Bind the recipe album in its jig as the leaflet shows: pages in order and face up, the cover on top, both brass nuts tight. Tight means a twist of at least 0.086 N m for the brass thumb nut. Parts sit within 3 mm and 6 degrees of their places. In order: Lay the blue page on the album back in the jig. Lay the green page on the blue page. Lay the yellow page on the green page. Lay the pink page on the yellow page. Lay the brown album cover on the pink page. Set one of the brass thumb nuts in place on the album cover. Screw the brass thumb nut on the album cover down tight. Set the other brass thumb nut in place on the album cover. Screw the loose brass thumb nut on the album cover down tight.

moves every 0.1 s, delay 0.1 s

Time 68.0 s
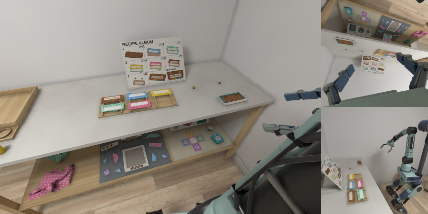C542 R591578331459564565429523434138e540503263

hold
B502498501
B509492503
B518484505
B525477507
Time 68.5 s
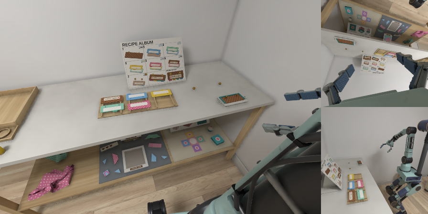C542 R591578331460564566429523434138e539503262

B531473509
B534470511
B536468511
B534469511
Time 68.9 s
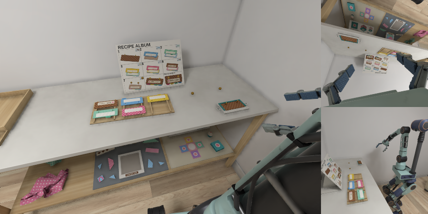C542 R591578331459564565429523434138e540503263

B531473509
B524479507
B517485505
B508492503
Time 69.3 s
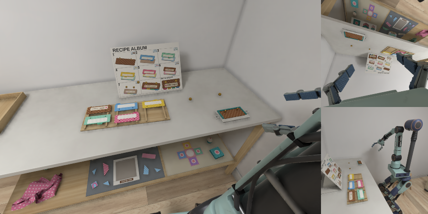C542 R591579331459564565429522433138e539503262

hold
hold
hold
hold
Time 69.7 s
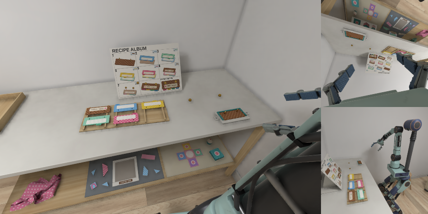C542 R591578331459564565429522434138e540503263

hold
R495501503
R488502508500499499496
R476504515501495498500
R467506520502491496486
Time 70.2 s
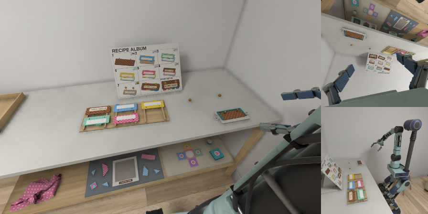C542 R589579332459564565429523433138e538503263

R461508524504482492500
R460508525507474489487
R463508523509471488500
R466507520510472488489
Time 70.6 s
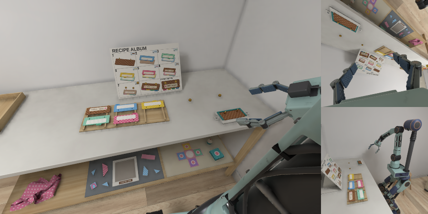C542 R572582342450565557452534419119e536502263

R467507519511472487500
R468507519512473487490
R468507519513473487500
R468507519514473488490
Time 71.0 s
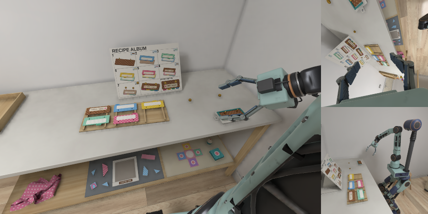C542 R558585351441568545497553415102e538503266

R467508519514472489500
R467509519515472489489
R467508519515473490500
R467508519515474491489
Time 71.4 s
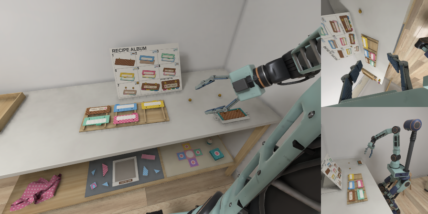C542 R543589360437570533541566437086e541503271

R467509519516473491500
R467509519516472491492
R467509519516473492500
R467510519516473493500
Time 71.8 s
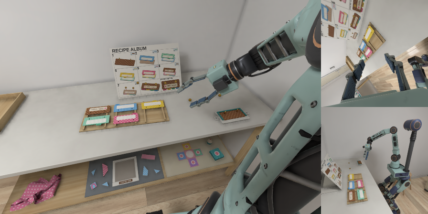C542 R528593368435573523569569477070e544505278

R467511518516473493500e512507521
R467512518516473494500e511508522
R466511518517473495500e508510525
R465512518517472495497
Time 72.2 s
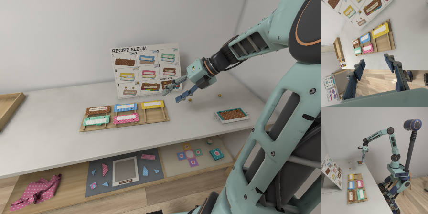C542 R514598376435575513576561524070e548508288

R466514518517472495497
R466515517517473496500
R466515516517473497500
R466516516517472497500
